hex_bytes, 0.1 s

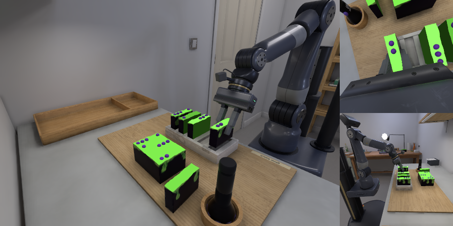R 156 258 460, -37 87 -33, -66 0 75, 25. Base. Camera 354, -1 40 92, 100 2 0

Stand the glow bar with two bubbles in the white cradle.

7ED7FF8217F17FE819D45800800800
